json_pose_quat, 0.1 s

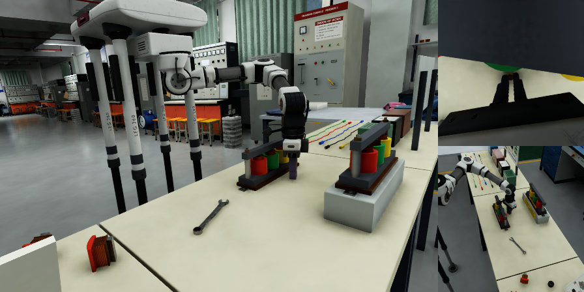R 706 74 13, 0 0 -100, -40 92 0, 11. Base. Camera 1083 -609 312, -70 67 -25, 71 70 -7
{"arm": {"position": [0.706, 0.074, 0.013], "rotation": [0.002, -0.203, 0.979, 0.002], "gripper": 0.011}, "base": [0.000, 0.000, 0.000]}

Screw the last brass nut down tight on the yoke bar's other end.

{"arm": {"position": [0.705, 0.074, 0.025], "gripper": 0.000}}
